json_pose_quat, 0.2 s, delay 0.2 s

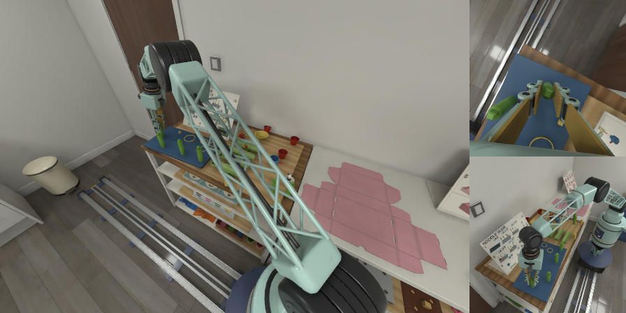R 1057 344 100, 8 14 -99, 87 -50 0, 26. Base. Head -20 43. Camera 58 182 666, 69 -25 -68, -34 -94 0
{"arm": {"position": [1.057, 0.344, 0.100], "rotation": [0.043, -0.863, -0.499, -0.071], "gripper": 0.026}, "base": [0.000, 0.000, 0.000], "head": [-0.348, 0.752]}

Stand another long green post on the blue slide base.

{"arm": {"position": [1.057, 0.344, 0.099], "gripper": 0.044}}
